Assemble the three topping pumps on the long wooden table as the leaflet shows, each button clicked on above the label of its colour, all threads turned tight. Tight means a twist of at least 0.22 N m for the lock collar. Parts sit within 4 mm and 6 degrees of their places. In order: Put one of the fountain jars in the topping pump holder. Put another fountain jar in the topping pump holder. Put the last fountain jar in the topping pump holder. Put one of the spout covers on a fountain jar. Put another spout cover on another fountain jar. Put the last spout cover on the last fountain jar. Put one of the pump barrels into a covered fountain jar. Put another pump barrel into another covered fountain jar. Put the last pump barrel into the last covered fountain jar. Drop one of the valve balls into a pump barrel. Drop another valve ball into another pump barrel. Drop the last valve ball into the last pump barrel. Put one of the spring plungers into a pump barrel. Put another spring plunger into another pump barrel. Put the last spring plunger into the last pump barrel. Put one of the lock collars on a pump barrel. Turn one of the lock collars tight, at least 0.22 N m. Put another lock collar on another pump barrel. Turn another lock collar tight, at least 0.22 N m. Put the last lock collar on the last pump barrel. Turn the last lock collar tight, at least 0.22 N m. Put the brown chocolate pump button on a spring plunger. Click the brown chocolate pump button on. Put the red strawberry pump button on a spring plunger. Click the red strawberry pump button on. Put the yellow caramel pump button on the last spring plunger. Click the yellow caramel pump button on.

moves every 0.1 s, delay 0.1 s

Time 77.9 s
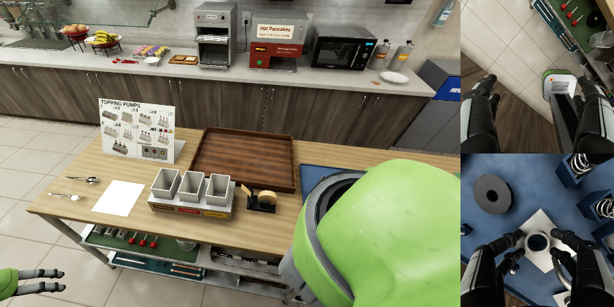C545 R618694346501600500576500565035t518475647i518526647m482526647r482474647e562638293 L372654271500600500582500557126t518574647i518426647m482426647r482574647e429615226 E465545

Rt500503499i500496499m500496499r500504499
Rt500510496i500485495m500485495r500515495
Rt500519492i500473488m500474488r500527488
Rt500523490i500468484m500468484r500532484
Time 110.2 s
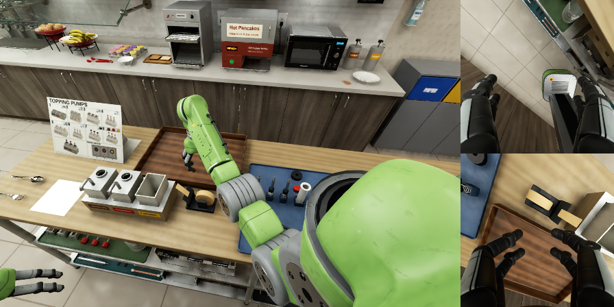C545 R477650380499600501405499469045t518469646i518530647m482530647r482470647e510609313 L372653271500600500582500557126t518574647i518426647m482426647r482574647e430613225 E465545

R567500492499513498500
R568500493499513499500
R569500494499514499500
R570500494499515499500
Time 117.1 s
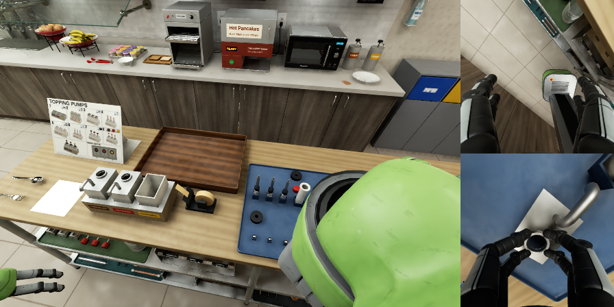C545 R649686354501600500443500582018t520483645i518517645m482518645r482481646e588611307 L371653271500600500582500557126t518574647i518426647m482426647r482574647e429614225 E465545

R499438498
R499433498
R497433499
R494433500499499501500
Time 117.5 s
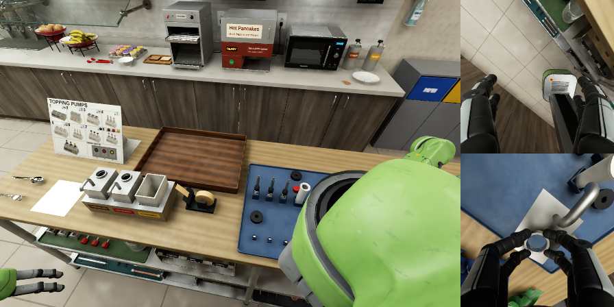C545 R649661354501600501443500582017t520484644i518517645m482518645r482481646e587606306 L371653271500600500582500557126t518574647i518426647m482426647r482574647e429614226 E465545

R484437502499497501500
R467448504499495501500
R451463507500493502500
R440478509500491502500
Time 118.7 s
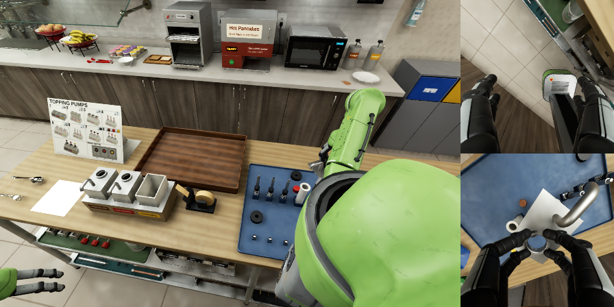C545 R587638373501600500415501553017t520484644i518517645m482518645r482481646e555602308 L372653271500600500582500557126t518574647i518426647m482426647r482574647e430614225 E465545

R438499523500486501500
R437498519500486501500i501472486m501471485r501532484
R437498515501486501500i501472486m501471485r501532484
R436498511501486501500i501472486m501471485r501532484
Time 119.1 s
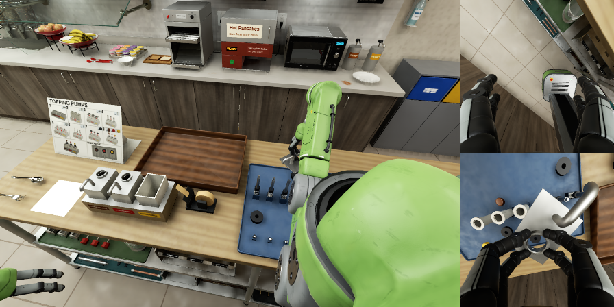C545 R562638382501600500407501536017t519483645i518517645m482518645r482481646e545602312 L372653271500600500582500557126t518574647i518426647m482426647r482574647e430614225 E465545

R435498508500487501500i501472486m501471485r501532484
R435498505500487501500i501472486m501471485r501532484
R434498502500486501500i501472486m501471485r501532484
R435499498500486501500i501472486m501471485r501532484
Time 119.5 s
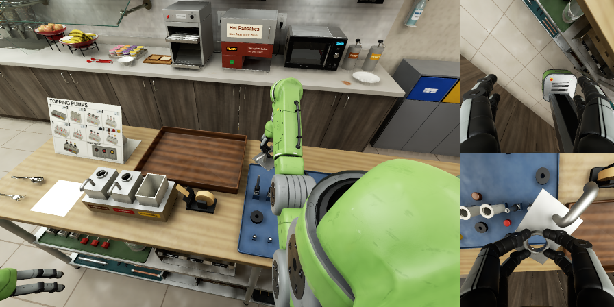C545 R535638385501600500401501517017t519483645i518517645m482518645r482481646e534602313 L372653271500600500582500557126t518574647i518426647m482426647r482574647e430614225 E465545

R434498494500486501500i502472486m502471485r501532484
R435499490500487501500i502472486m502471485r502532484
R436498487500487501500i502472486m502471485r502532484
R437498484500486501500i502472486m502471485r502532484
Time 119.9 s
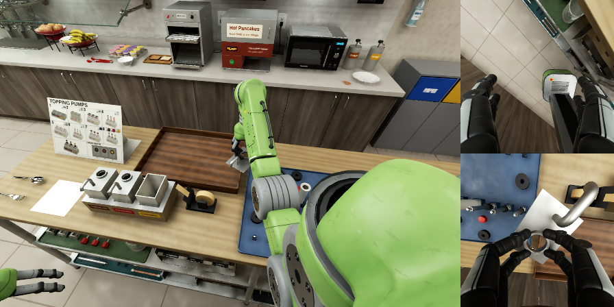C545 R508638382500600500400500498017t519483645i518517645m482518645r482481646e523603312 L372653271500600500582500557126t518574647i518426647m482426647r482574647e430614225 E465545

R438498481500486501500i502472486m502471485r502532484
R439499477500486501500i502472486m502471485r502532484
R439499475500487501500i502472486m502471485r502532484
R440498475500487501500i502472486m502471485r502532484
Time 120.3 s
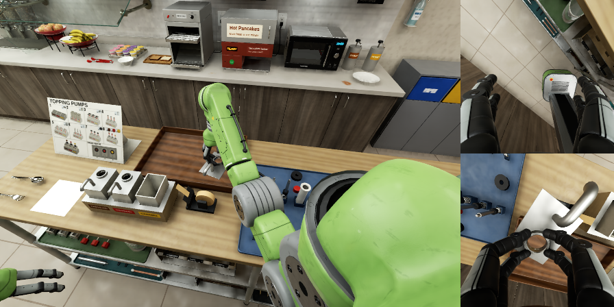C545 R483638374500600500402500478017t519483645i518517645m482518645r482481646e513603309 L372653271500600500582500557126t518574647i518426647m482426647r482574647e430614225 E465545

R438498479500487501500i502472486m502471485r502532484
R438499486500488501500i502472486m502471485r502532484
R436499492500490501500i502472486m502471485r502532484
R436498498500491501500i502472486m502471485r502532484
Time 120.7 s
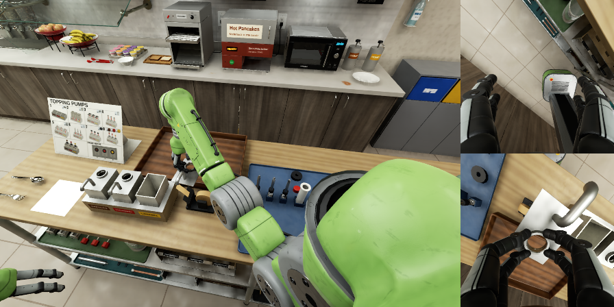C545 R460638369500600500407500463017t519483645i518517645m482518645r482481646e504603309 L372653271500600500582500557126t518574647i518426647m482426647r482574647e430614226 E465545

R436499502500491501500i502472486m502471485r502532484
R436501503500491501500i502472486m502471485r502532484
R442509503501492501500i502472486m502471485r502532484
R454521502501494502500i502472486m502471485r502532483
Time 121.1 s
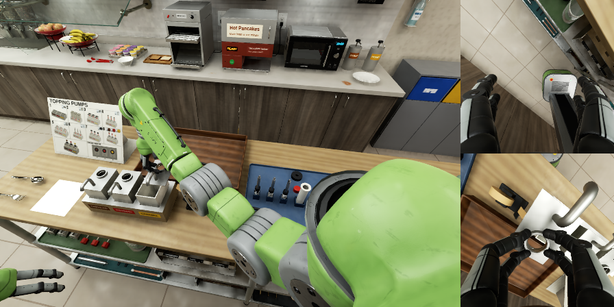C545 R431640369502600499413501451017t519483645i518517645m482518645r482481646e483598316 L372654271500600500582500557126t518574647i518426647m482426647r482574647e431614225 E465545

R470529501501496502500i502472486m502471485r502532483
R487529500i502472486m502471485r502532483
R499523501i502472486m502471485r502532484
R504515501i502472486m502471485r502532484
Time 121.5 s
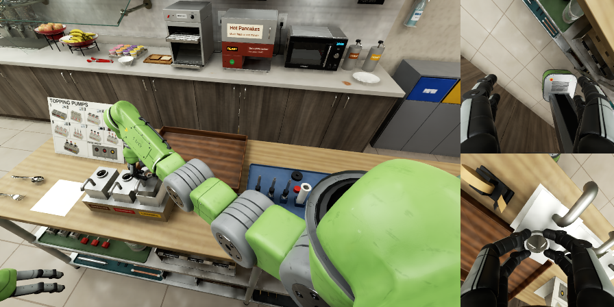C545 R422652369501600500415501448017t519483645i518517645m482518645r482481645e478599317 L373654271500600500582500557126t518574647i518426647m482426647r482574647e431614225 E465545

R504507501i502472486m502471485r502532484
R503502500500500501500i502472486m502471485r502532484
Ri502472486m502471485r502532484
Ri502472486m502471485r502532484
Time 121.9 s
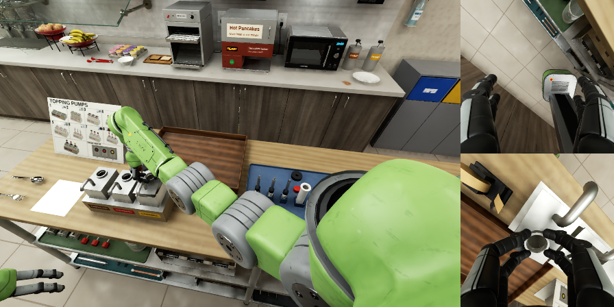C545 R422654370500600500415500447017t519483645i518517645m482518645r482481645e478600317 L372653271500600500582500557126t518574647i518426647m482426647r482574647e431614225 E465545

Ri502472486m502471485r502532484
Ri502472486m502471485r502532484
Ri502472486m502471485r502532484
R502499499i502472486m502471485r502532484
Ri502472486m502471485r502532483
Ri503472486m502471485r502532483
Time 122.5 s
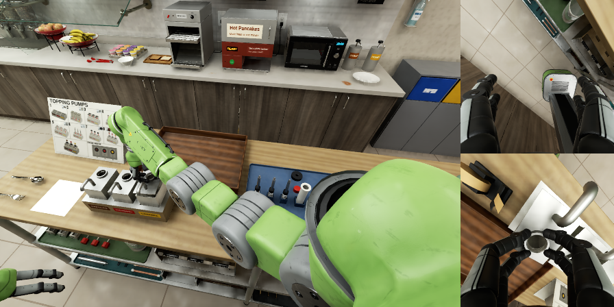C545 R422654370500600500415500448017t519483645i518517645m482518645r482481645e478600317 L372653271500600500582500557126t518574647i518426647m482426647r482574647e431614225 E465545

Ri503472486m503471485r502532483
Ri503472486m503471485r503532484
R504498499i503472486m503471485r503532484
Ri503472486m503471485r503532484e503483499
Ri503472486m503471485r503532484
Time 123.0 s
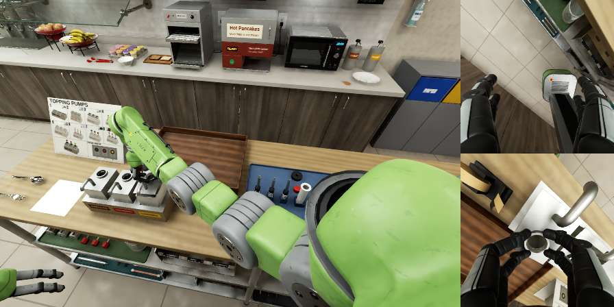C545 R423654370500600500415500447017t519483645i518517645m482518645r482481645e479601317 L372654271500600500582500557126t518574647i518426647m482426647r482574647e431614225 E465545

Ri503472486m503471485r503532484
Ri503472486m503471485r503532484
Rt498516494i503472486m503471485r503532484
R502502498499503501500i503472486m503471485r503532484
R503506498499507501500i503472486m503471485r503532483
R503508498499506501500t498516493i503472486m503471485r503532484
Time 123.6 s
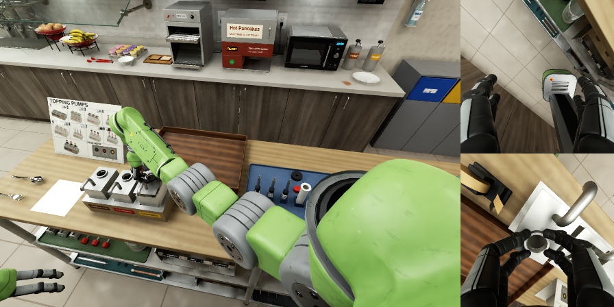C545 R423656370499600499413499451018t519483645i518517645m482518645r482481645e479602317 L372654271500600500582500557126t518574647i518426647m482426647r482574647e431614225 E465545

R503506499i503472486m503471485r503532484
R502505499i503473486m503471485r503532484
R502504499i503473486m503471485r503532484
R501504499i503473486m503470485r503532484
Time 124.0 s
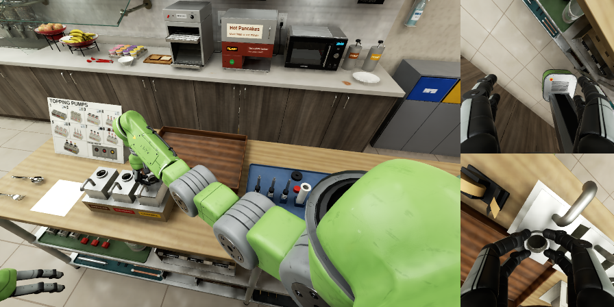C545 R423659370499600499412498453018t519483645i518517645m482518645r482481646e480603317 L372653271500600500582500557126t518574647i518426647m482426647r482574647e431614225 E465545

R502503499i503473486m503470485r503532484
Ri503473487m503471485r503532484
Ri503473486m503470485r503532484
Ri503472486m503470485r503532484
Ri503472486m503470485r503532484
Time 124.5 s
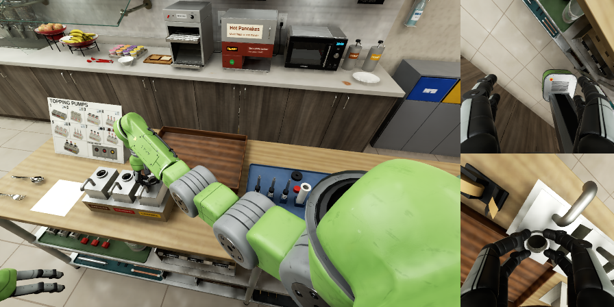C545 R423660370499600499412499453018t519483645i518517645m482518645r482481645e480603317 L372654271500600500582500557126t518574647i518426647m482426647r482574647e431614225 E465545

Ri503473487m503470485r503532484
Ri503473487m503470485r503532484
Ri503473486m503470485r503532484
Ri503472486m503470485r503532484
R502500499t499515494i503475488m503473487r503529486
Rt499507497i501488495m501487495r501514495
Rt500499500i500500501m500500501r500500501
Ri500501500m500501500r500499500
Rt500498500i500501500m500501500r500499500
Rt500498500i500501499m500501499r500498500
Rt500496500i500503500m500503500r500496500
Rt499493500i500507500m500506500r500493500
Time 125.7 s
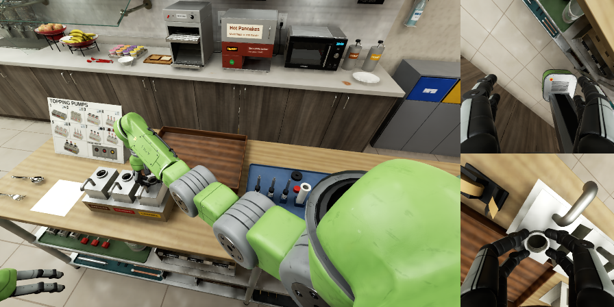C545 R423660370499600499412498453026t519479646i518521645m482522646r482479646e480603317 L372654271500600500582500557126t518574647i518426647m482426647r482574647e431614225 E465545

Rt499492501i500508501m500507501r500491501
Ri500505501m500505501r500491501
R502499499t500496502m500502501r500492502
R504490500500501500500t500497501
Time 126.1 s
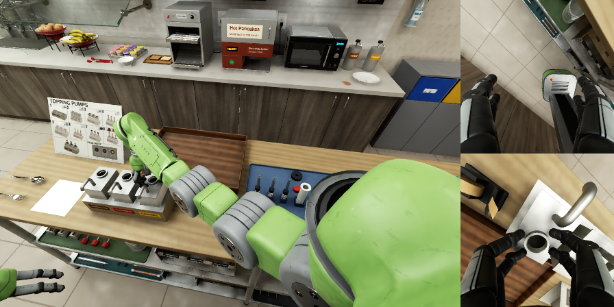C545 R423659370499600499412498453039t518472646i518527646m482528647r482471646e480603317 L372654271500600500582500557126t518574647i518426647m482426647r482574647e431614225 E465545

R507478501
R522474507500504500500t500501500r500501500
R541480514500508500500r500504500
R556490519500511499500t500502500
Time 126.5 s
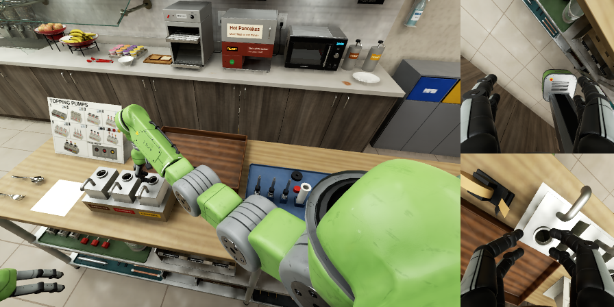C545 R432652373499600499409499459040t518471647i518527647m482528647r482469647e485605318 L372654271500600500582500557126t518574647i518426647m482426647r482574647e431614225 E465545

R561496520500512499500
R562499521500512499500
R561499522500513499500
R561499522500513499500
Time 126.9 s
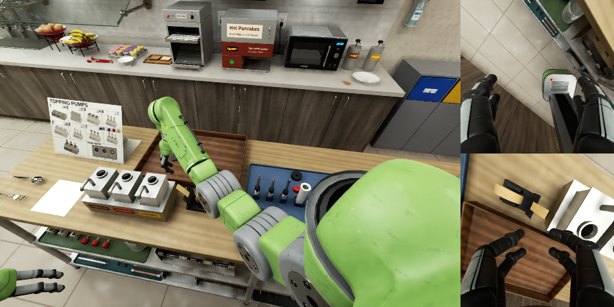C545 R455651382499600500403499475039t518472647i518527647m482528647r482472647e497610320 L372653271500600500582500557126t518574647i518426647m482426647r482574647e430614225 E465545

R561499521500513499500
R560500521500513499500
R560499521500513499500
R560499521500513499500
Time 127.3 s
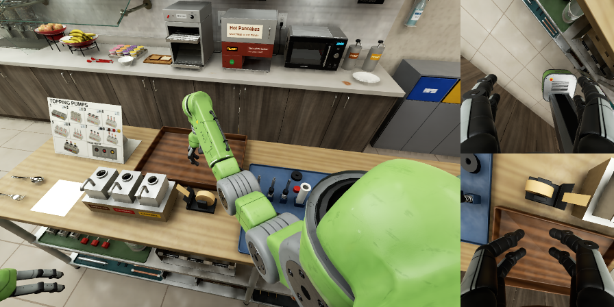C545 R480651391499600500400499493039t518472647i518527647m482528647r482472647e509612323 L372653271500600500582500557126t518574647i518426647m482426647r482574647e431614225 E465545

R560499520500514500500
R560500520500514500500
R560499521500513499500
R559499521500513499500
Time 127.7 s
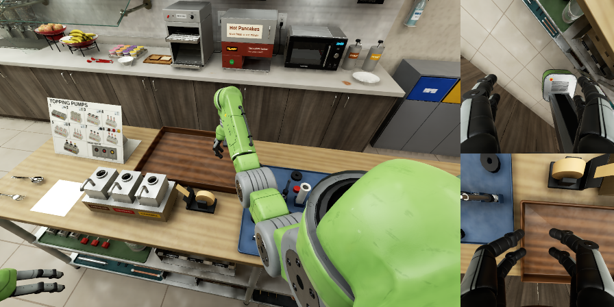C545 R504651399499600500401499512039t518472647i518527647m482528647r482472647e520612328 L372653271500600500582500557126t518574647i518426647m482426647r482574647e430614225 E465545

R559499520500513499500
R556499519500512500500e525486513 Le499501501
R553498518501511500500
R543498514501509500500
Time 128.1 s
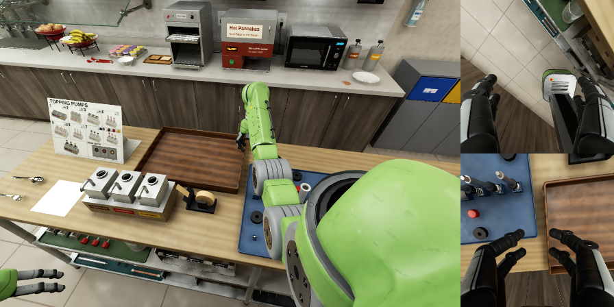C545 R527652408499600499404499529039t518472647i518527647m482528647r482472647e531608333 L372654271500600500582500557126t518574647i518426647m482426647r482574647e430615225 E465545

R532499509501507499500
R519498506501504499500
R511499503501503499500
R505499500
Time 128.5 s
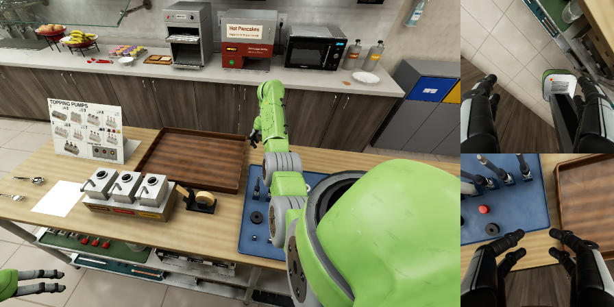C545 R537652412500600500407500536039t518472647i518527647m482528647r482472647e535605336 L372654271500600500582500557126t518574647i518426647m482426647r482574647e430615225 E465545

hold
R500498498
hold
hold
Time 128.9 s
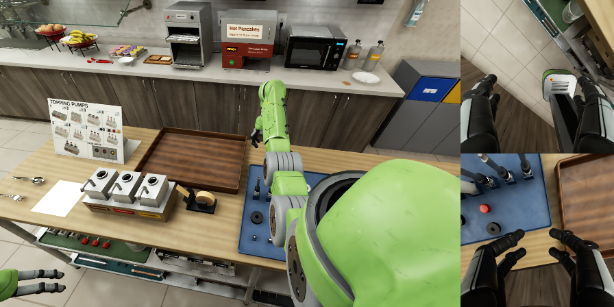C545 R537652412500600500407500537039t518472647i518527647m482528647r482472647e535606336 L372654271500600500582500557126t518574647i518426647m482426647r482574647e430615225 E465545

hold
hold
R498499498
hold
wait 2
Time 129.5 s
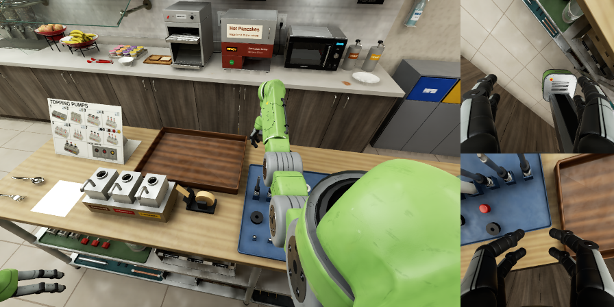C545 R537652412500600500407500537039t518472647i518527647m482528647r482472647e535606336 L372654271500600500582500557126t518574647i518426647m482426647r482574647e430615225 E465545

B501501500
B505505500
R499499498 B513514500
B522525500
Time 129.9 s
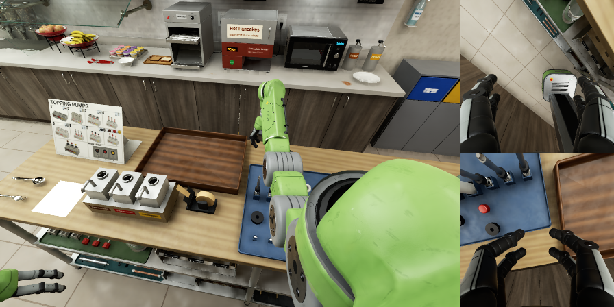C545 R536652412500600500407499537039t518472647i518527647m482528647r482472647e532606336 L371654271499600500582501557126t518574647i518426647m482426647r482574647e427615225 E465545

B531534500
B538541501
B543546501
B545549501
